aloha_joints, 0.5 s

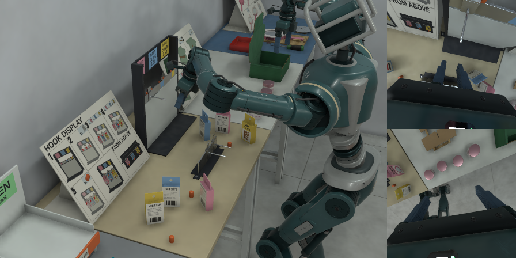R joints 148 67 -121 115 -64 100 -135, 361 -313 304, 6 1 -100, 0 -100 -1, 110. L joints 116 47 -107 101 -91 79 -117, 531 235 224, 34 7 -94, 17 -99 -1, 26. Torso joints 371. Base. Camera -327 1545 1056, 45 -73 -52, -85 -52 1
[2.021, 0.820, -1.871, 1.759, -1.587, 1.387, -2.047, 0.23, 2.585, 1.168, -2.112, 2.004, -1.109, 1.746, -2.357, 1.00, 0.371, 0.000, 0.000, 0.000]

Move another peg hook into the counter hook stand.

[2.017, 1.034, -1.961, 2.294, -1.743, 1.375, -1.709, 0.23, 2.586, 1.165, -2.111, 2.002, -1.107, 1.748, -2.358, 1.00, 0.369, 0.000, 0.000, 0.000]
